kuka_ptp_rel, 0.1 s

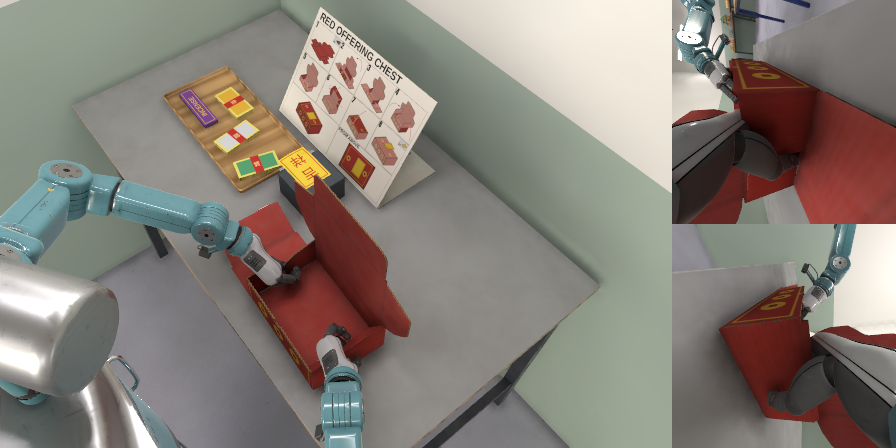R joints 37 33 -55 104 39 -37 -40, 511 -53 43, 61 8 -79, 8 98 16, 31, tips 15 27 124, 21 71 125, 4 75 125. L joints 56 53 -77 97 75 -22 -75, 534 183 23, 67 -3 -74, 10 99 5, 0, tips 20 -42 123, 20 -54 124, 5 -53 123. Torso joints 293. Base. Camera 207 -404 1173, 35 45 -83, 78 -62 -1

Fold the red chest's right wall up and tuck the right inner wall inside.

R: PTP_REL {A1 -0.59, A2 0.05, A3 0.24, A4 0.04, A5 -1.12, A6 0.73, A7 -0.06}
R: GRIP(12.9)
R: SET_thumb({thumb_x 0.2, thumb_y 2.1, thumb_z -0.9})
R: SET_index({index_x 0.0, index_y -2.2, index_z -0.4})
R: SET_middle({middle_x 0.0, middle_y -1.6, middle_z -0.6})
L: PTP_REL {A1 0.01, A2 -0.02, A3 -0.01, A4 -0.05, A5 0.08, A6 0.00, A7 -0.07}
